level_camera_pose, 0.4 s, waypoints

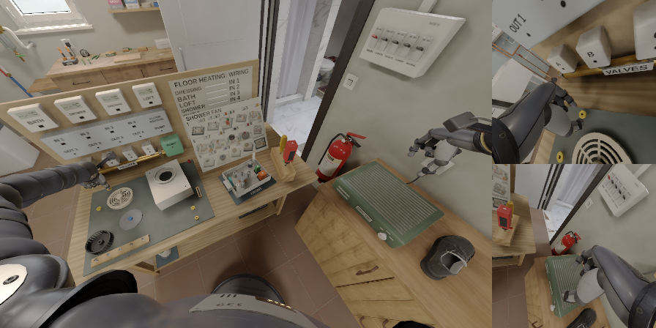R 454 330 283, 0 100 0, 28 0 96, 37, tips 15 11 124, 15 82 126, 6 44 74, -10 40 66, -22 39 60. L -677 669 426, -1 100 0, 89 1 -46, 15, tips 15 -26 124, 15 -68 126, 6 -43 75, -10 -40 66, -22 -39 60. Base. Head 8 50. Camera 717, 0 77 64, 100 0 0
R614582321500600500528500596037t500500500i500500500m500500500r500500500l500500500 L331667357499600500589501454015t500500500i500500500m500500500r500500500l500500500 B500500500 E500500

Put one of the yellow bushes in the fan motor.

R614582321500600500528500596036i500501500 L331673357499600500589501454014
